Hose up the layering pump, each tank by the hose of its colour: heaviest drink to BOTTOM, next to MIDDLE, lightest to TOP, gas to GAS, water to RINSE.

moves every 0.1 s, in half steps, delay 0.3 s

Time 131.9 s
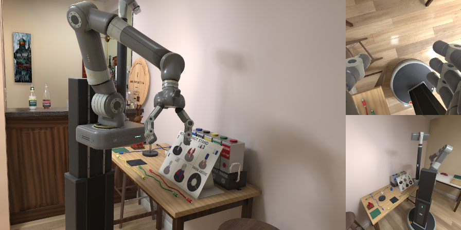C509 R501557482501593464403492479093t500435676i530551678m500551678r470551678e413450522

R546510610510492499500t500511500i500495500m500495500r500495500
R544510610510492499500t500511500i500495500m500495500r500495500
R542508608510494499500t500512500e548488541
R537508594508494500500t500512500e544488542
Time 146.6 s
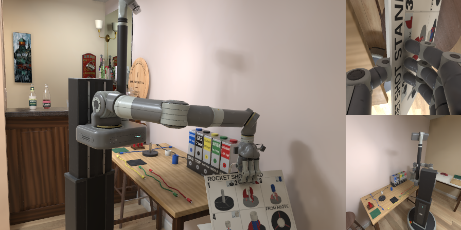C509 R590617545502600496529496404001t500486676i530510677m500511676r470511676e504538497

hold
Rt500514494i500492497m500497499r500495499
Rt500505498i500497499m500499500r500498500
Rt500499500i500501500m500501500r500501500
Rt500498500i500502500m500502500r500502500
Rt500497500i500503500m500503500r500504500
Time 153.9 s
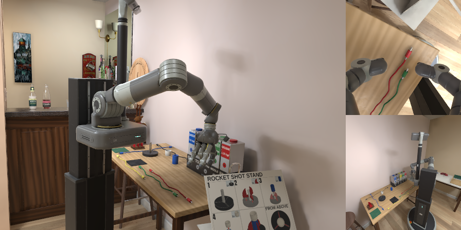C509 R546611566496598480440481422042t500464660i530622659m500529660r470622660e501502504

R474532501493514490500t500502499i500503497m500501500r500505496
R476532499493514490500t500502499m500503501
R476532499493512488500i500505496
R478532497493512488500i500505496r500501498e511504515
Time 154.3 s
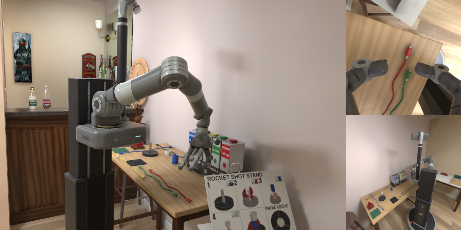C509 R539618567500597475430482431033t500467658i530620661m500524657r470621661e502500508

R478532497493512490500e515510517
R478534499493510490500i500501499e517508521
R480534499493510490500i500501499r500501500e520510529
R478534499493510490500r500500501e520512529
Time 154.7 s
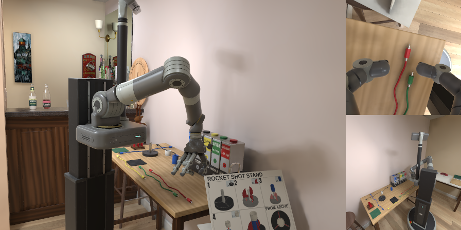C509 R534625566505595470422485439039t500467658i530624658m500530660r470624657e505501512

R480534499493510490500i500502498r500500501e522516531
R480538499492510492500r500499501e524518529
R480542499492510492500e526524533
R484540499494508492500e524528529
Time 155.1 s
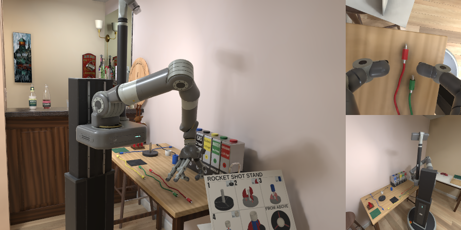C509 R530633566510593464416489447040t500467658i530623658m500530660r470625657e509503518

R490532501i500503497
R496522500498502498500
R498510498
hold
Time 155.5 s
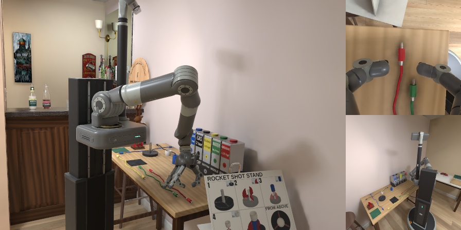C509 R527642566512591460413490452040t500467658i530623659m500530660r470624658e514509524

hold
R500522496502502500500t500505500i500502498m500496500
R500544492502504500500m500495500
R500552494t500505500e512546499
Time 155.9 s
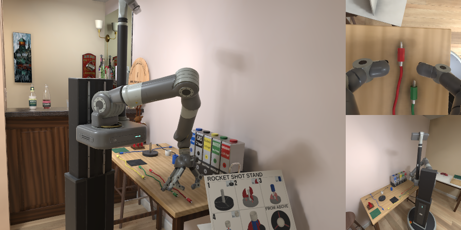C509 R526643565512590459412490453040t500467658i530622659m500530660r470624658e515510525

R500548498500502500500t500504500m500495500e512546501
R498534498m500495500e508532502
R500520500m500495500
Rt500503500m500495500
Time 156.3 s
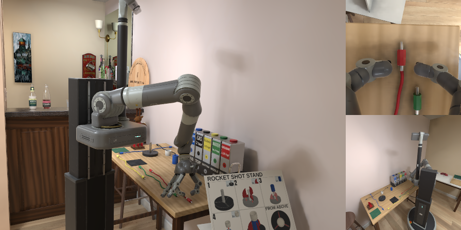C509 R526652564511591459411490455031t500472657i530622660m500526660r470624658e517516524

R500502500t500503500m500495500
Rt500504500m500495500
Rt500504500m500495500
Rt500504500m500495500
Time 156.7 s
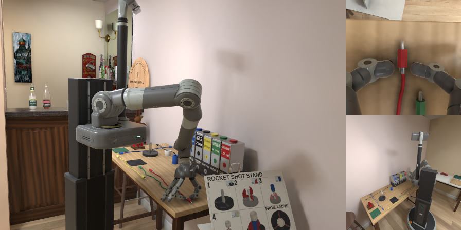C509 R527656564511591459411491455021t500475658i530621660m500519660r470624658e518521525

Rt500504500m500495500
Rt500504500m500495500
Rt500504500m500500501
Rt500502498m500495497
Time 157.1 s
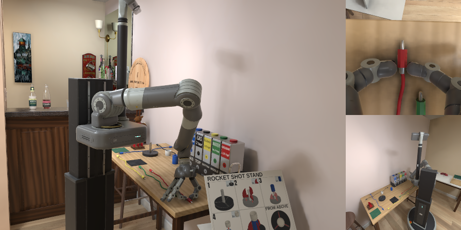C509 R527656564511591459411491455012t500479658i530621660m500514660r470624658e518521525

Ri500501499r500499501
Rt500503498m500493496r500498502
Ri500499500m500494498r500497502
R500496500r500497502
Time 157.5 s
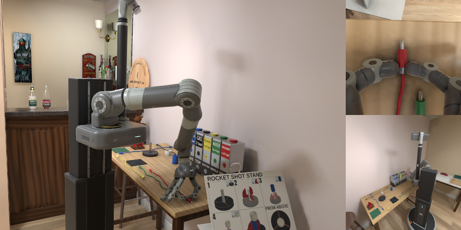C509 R527656564511591459411491455009t500480658i530621660m500513660r470624658e518521525

R500474506494498498500i500499500m500495498r500498502
R501452518488492499500r500494504
R509446550482474503500e514470575
R518456579476458509500r500496503e522492601
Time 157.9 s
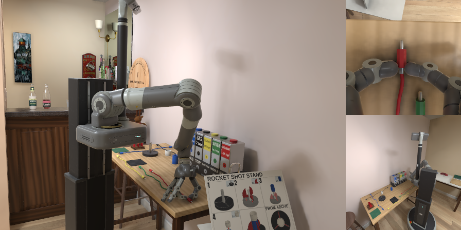C509 R527654564512590458411490455009t500480658i530615665m500512660r470620661e518519527

R525478593475448511500e522510613
R529498595479442511500i500506495e518524599
R535502586486440507500e512526565
R538498576496438504500i500507495r500501499e506520528
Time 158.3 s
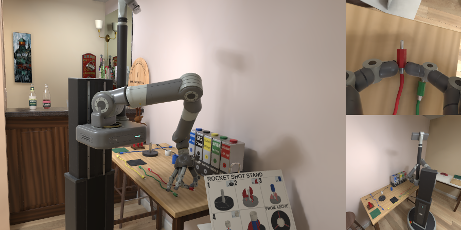C509 R530645579521583449429478434009t500480658i530613667m500512660r470616664e521516546

R540496570502438504500e504516494
R540496564506438504500e502516470
R536494564506436504500e500514468
R526492567504436500500e500514472
